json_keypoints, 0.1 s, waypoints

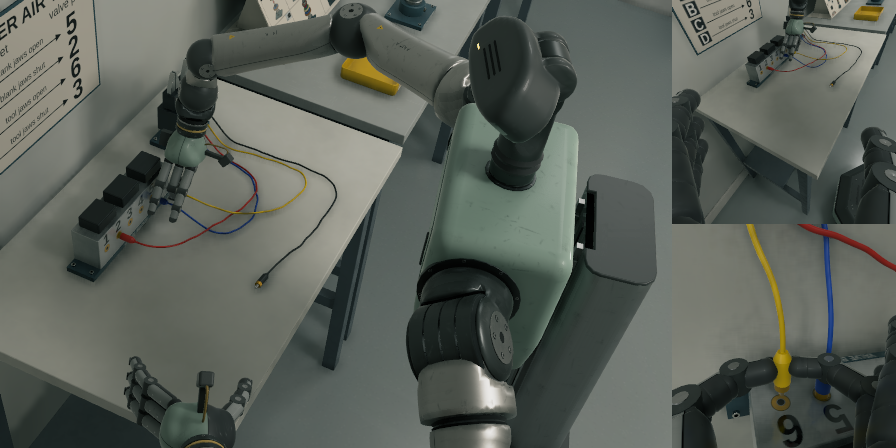R 634 -318 43, 7 28 -96, 3 96 28, 6, tips 0 -14 127, 23 87 141, 0 10 130, -23 85 142. L 399 287 320, 39 -84 -37, -92 -35 -18, 126, tips 0 76 145, 23 -74 147, 0 -74 147, -23 -74 147. Base. Camera 178 942 1333, 7 -71 -70, -97 -22 12
{"right": {"points": [625.2, -352.1, 158.1, 633.2, -331.1, 39.5, 634.1, -305.8, 47.0], "thumb": [0.0, -13.9, 127.2], "index": [23.0, 86.9, 141.3], "middle": [0.0, 10.2, 129.6], "ring": [-23.0, 84.9, 142.4]}, "left": {"points": [352.4, 388.2, 364.6, 332.1, 261.7, 307.1, 466.5, 312.5, 333.4], "thumb": [0.0, 75.8, 144.9], "index": [23.0, -74.1, 146.5], "middle": [0.0, -74.1, 146.5], "ring": [-23.0, -74.1, 146.5]}, "base": [0.0, 0.0, 0.000]}

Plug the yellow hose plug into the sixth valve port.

{"right": {"points": [639.7, -354.6, 158.7, 649.1, -330.7, 41.0, 649.4, -311.5, 46.6], "thumb": [0.0, 2.5, 116.2], "index": [23.0, 86.8, 141.4], "middle": [0.0, -15.5, 110.3], "ring": [-23.0, 84.8, 142.5]}, "left": {"points": [352.1, 388.7, 364.5, 331.9, 262.1, 307.0, 466.3, 312.9, 333.5]}, "base": [0.3, 0.0, 0.000]}
